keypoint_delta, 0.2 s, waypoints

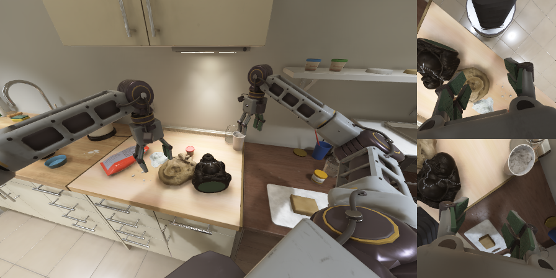R 195 320 571, 0 100 -1, 90 1 43, 80. L -188 338 374, 6 100 -7, -74 0 -67, 80. Camera 1467, 0 55 83, 100 0 0

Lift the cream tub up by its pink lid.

R470506511498500507503499496 L498508513514499488503499499
